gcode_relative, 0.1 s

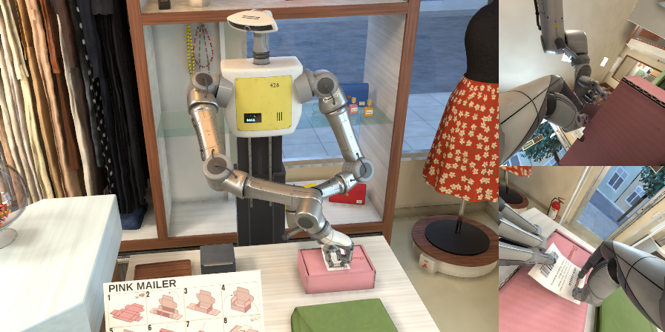R 621 185 90, 0 0 -100, 7 100 0, 11, tips 15 28 133, 18 65 134, 7 47 76, -11 44 68. L 539 181 100, 78 50 -38, -46 3 -89, 0, tips 17 -42 134, 18 -56 135, 7 -48 68, -11 -46 60. Base. Camera 1902 -200 1118, -89 7 -45, 9 100 -3

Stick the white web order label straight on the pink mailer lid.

T1 G91 G1 X0.0 Y0.0 Z0.0 A0.0 B0.0 C0.0 S16.9
T1 M100 (thumb) 0.2 -3.8 0.7
T1 M100 (index) -0.3 3.8 0.9
T1 M100 (middle) 0.1 0.0 2.4
T1 M100 (ring) 0.0 -0.5 2.5
